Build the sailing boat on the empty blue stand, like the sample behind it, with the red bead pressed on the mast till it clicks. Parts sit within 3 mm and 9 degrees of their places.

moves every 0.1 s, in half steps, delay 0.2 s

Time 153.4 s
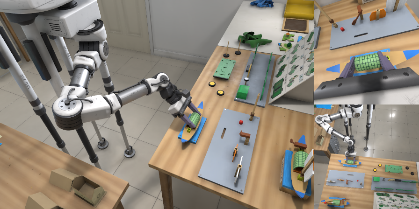C543 R528675408563571468454500411062e419619374

R501504502
hold
hold
R500500500
hold
hold
hold
R500500500500500500510
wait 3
R500496500
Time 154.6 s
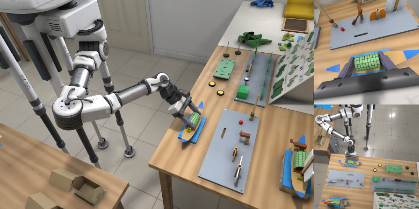C543 R528675408563571468454500411073e419619374

R500484500
R506470498
R522458489
R545454476498500501460
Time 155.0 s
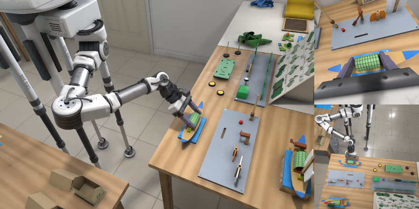C543 R528673408563571468454501411073e419618374

R572458463497500499460
R592468453497500499460
R600478446497500499500
R604484443
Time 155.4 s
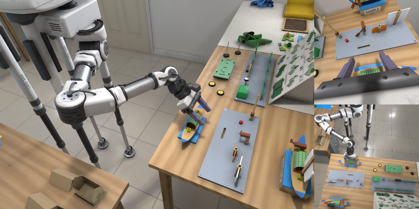C543 R539664402563571468454500411073e424612374

R604490443497500497464
R600500446497500497500
R591512451495500497500
R574522460
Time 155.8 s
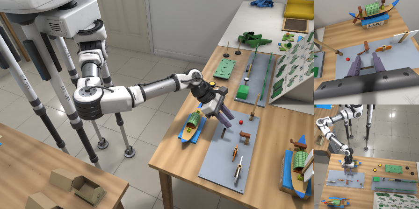C543 R560661390563570467454499411032e439610375

R545528476
R519526488
R505516496
hold
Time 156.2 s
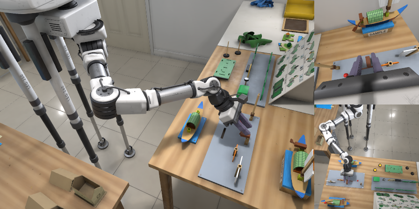C543 R574666383564569465454497411027e450614378

R500500500
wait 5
R502506499
R504512499
R506520498499500498500
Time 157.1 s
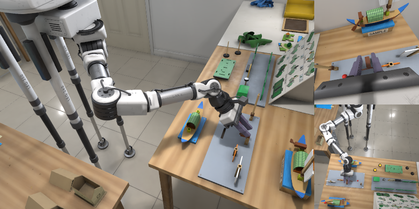C543 R574667383564569465454497411027e451614379

R506524498
R504524499
R503518497
hold
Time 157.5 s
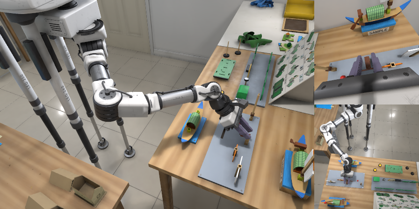C543 R575670382564568465454497411027e451617379

hold
hold
R500500500500500500473
hold
hold
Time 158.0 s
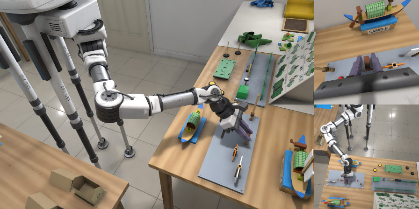C543 R575672382564568465454497411027e452618379

hold
hold
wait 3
R500494500
R500484500
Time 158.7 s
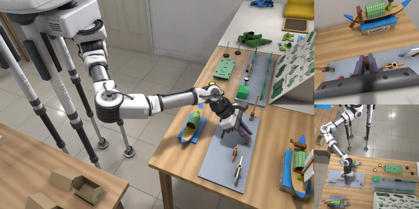C543 R575672382564568465454497411013e452618379

R500468500
R497458503
R487454512
R472456525
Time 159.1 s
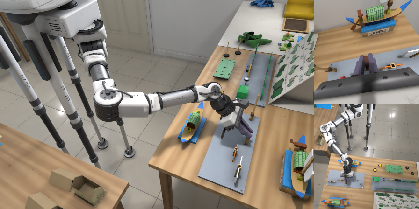C543 R575667382564568465454497411013e451615379

R453462544503500501500
R434470563503500503500
R423482574503500503500e464478490
R419490575503500503500
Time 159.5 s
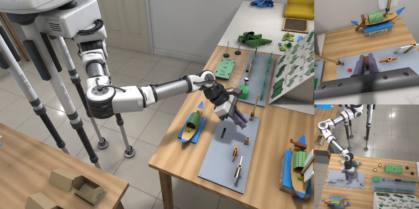C543 R566659391564569466454498411013e445610377

R419496575503500503500
R417502578506500505500
R419502577
R421504575503500503500
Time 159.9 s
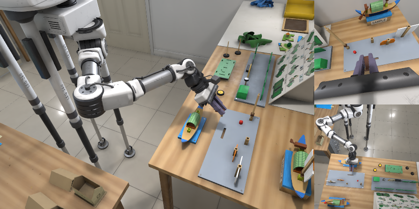C543 R551657405563570467454499411013e440608376

R430510566503500503500
R446516550503500503500
R468528531
R486536515
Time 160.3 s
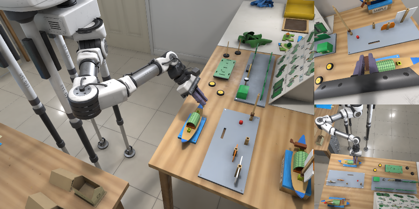C543 R535659420562572469454500411013e435609375

R497534503
R500526500
hold
R500504500
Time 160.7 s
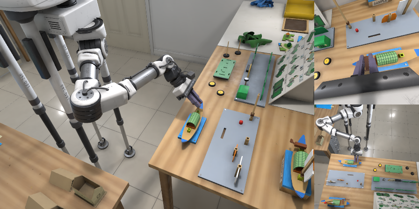C543 R533665422561573469455500411013e436612375

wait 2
R500502500
R497506499
R497510497499500498500
R499510498
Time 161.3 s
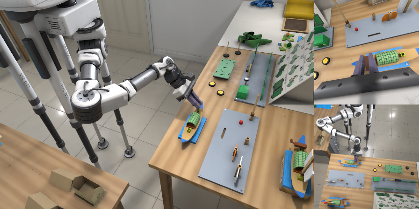C543 R533666422561573469455500411013e436613375

R500512500
R500512500
R500512500
R500510500
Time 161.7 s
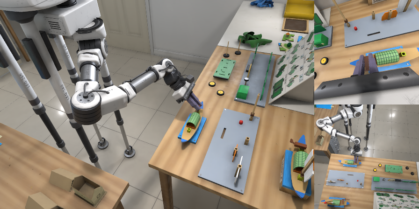C543 R533668422562572469455500411013e435614375

R500512500
R500512500
R500510500
hold
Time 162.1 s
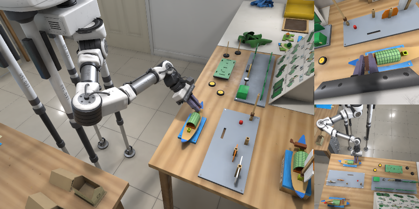C543 R533671422562572469455500411013e435616375

hold
R500502500500500500511
hold
hold
hold
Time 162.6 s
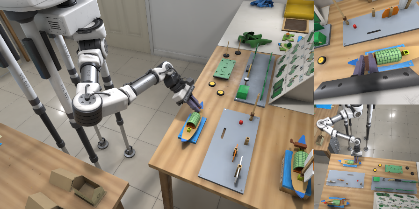C543 R533671422562572469455500411013e435617375

hold
hold
R500492500
R500482500
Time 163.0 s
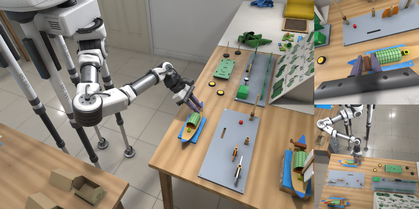C543 R533672422562572469455500411024e435617375

R510468499
R527456498
R556456497
R587466496499500498500
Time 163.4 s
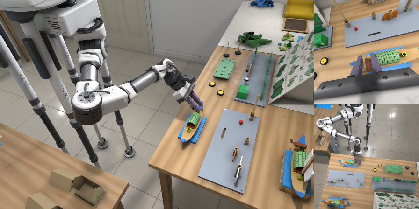C543 R534667421562572469455500411024e435615375

R610478495497500497500
R615488494
R617496493499500496500
R617502493
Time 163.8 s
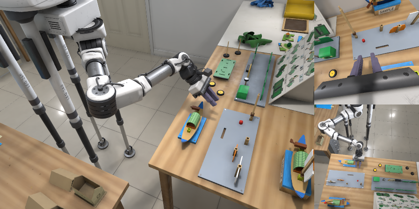C543 R555660420562571468454500411024e452611379

R612512488499500496500
R600524484
R576530483
R548530487
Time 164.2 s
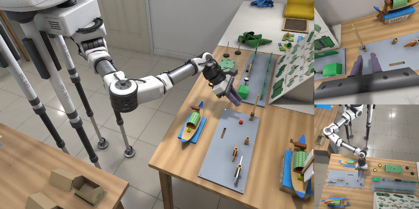C543 R576662418564570468454500411024e464612384

R524522490
hold
hold
hold
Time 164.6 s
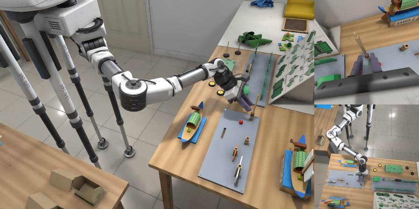C543 R585667415564570467454500411024e471616389

R511506496
R522510491
R524512490
R520508492
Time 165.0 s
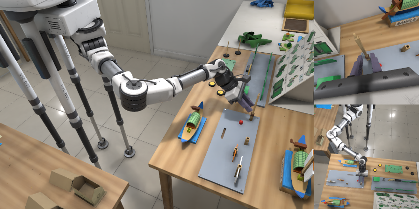C543 R587668415564570468454500411024e471616389

R515506493
R511504495
hold
hold
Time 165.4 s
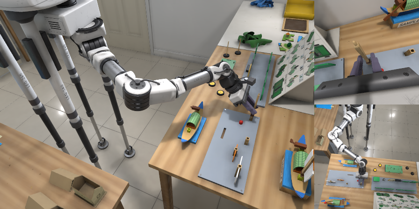C543 R590669413564570468454500411024e474618391

R500500500
R500500500500500500476
hold
hold
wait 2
